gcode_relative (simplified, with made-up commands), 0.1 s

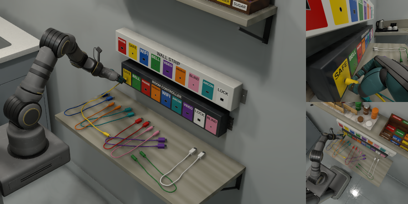R 576 62 140, 76 -1 -64, -2 -100 -1, 1, tips 11 30 104, 13 50 106, 6 37 53. Base. Camera -531 -1205 1139, 60 58 -55, 71 -70 3

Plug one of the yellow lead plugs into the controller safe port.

G91 G1 X2.5 Y0.3 Z0.1 A0.7 B-0.1 C-0.5 S0.0
M100 (index) 0.0 -0.1 -1.1
